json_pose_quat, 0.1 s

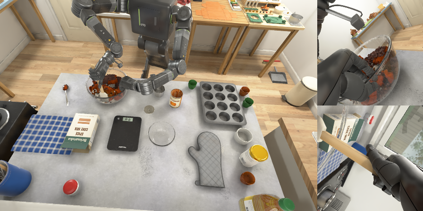R 612 -141 230, 51 -81 -28, 82 56 -13, 0, tips 62 99 76, 23 44 58, 5 45 53, -13 42 46, -28 39 44. L 496 19 103, -11 -40 -91, 23 88 -42, 0, tips 16 -38 124, 21 -55 125, 2 -48 124, -12 -48 122, -27 -49 109. Base. Camera 1067 416 865, -55 -17 -82, -35 94 4
{"right": {"position": [0.612, -0.141, 0.230], "rotation": [0.505, 0.336, 0.725, -0.326], "gripper": 0.000, "thumb": [0.062, 0.099, 0.076], "index": [0.023, 0.044, 0.058], "middle": [0.005, 0.045, 0.053], "ring": [-0.013, 0.042, 0.046], "little": [-0.028, 0.039, 0.044]}, "left": {"position": [0.496, 0.019, 0.103], "rotation": [0.029, -0.126, -0.969, 0.213], "gripper": 0.000, "thumb": [0.016, -0.038, 0.124], "index": [0.021, -0.055, 0.125], "middle": [0.002, -0.048, 0.124], "ring": [-0.012, -0.048, 0.122], "little": [-0.027, -0.049, 0.109]}, "base": [0.000, 0.000, 0.000]}

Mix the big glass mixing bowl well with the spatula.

{"right": {"position": [0.583, -0.145, 0.222], "rotation": [0.469, 0.308, 0.750, -0.350], "thumb": [0.064, 0.095, 0.079], "index": [0.023, 0.045, 0.056], "middle": [0.006, 0.047, 0.053], "ring": [-0.012, 0.043, 0.047], "little": [-0.028, 0.040, 0.043]}, "left": {"position": [0.497, 0.018, 0.104], "rotation": [0.029, -0.128, -0.968, 0.214], "thumb": [0.011, -0.068, 0.108], "index": [0.020, -0.039, 0.118], "middle": [0.005, -0.042, 0.120], "little": [-0.027, -0.048, 0.109]}}
